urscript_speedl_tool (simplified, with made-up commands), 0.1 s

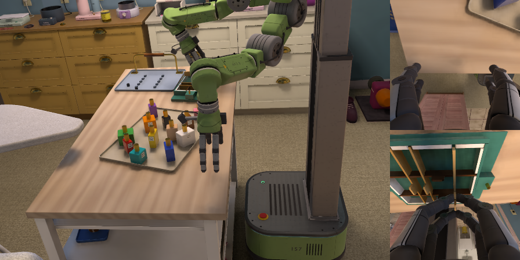R -33 679 1774, 45 88 -12, 25 0 97, 0, tips 18 -6 146, 18 7 146, -18 6 145, -18 -4 145. L -11 673 1033, 0 100 0, 14 0 99, 126, tips 18 74 147, 18 -74 147, -18 -74 147, -18 74 147. Base. Camera 768, -5 49 87, 100 9 0

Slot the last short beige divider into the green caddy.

right: speedl(in_tool([-0.001, -0.004, 0.009, -0.15, 0.04, 0.04]), a=5)
right: rq_move(255)
right: set_thumb([0.000, 0.000, 0.000])
right: set_index([0.000, 0.000, 0.000])
right: set_middle([0.000, 0.000, 0.000])
right: set_ring([0.000, 0.000, 0.000])
left: speedl(in_tool([0.000, 0.000, 0.000, 0.00, 0.00, 0.00]), a=5)
left: rq_move(0)
left: set_thumb([0.000, 0.000, 0.000])
left: set_index([0.000, 0.000, 0.000])
left: set_middle([0.000, 0.000, 0.000])
left: set_ring([0.000, 0.000, 0.000])
set_base([0.000, 0.000, 0.00])
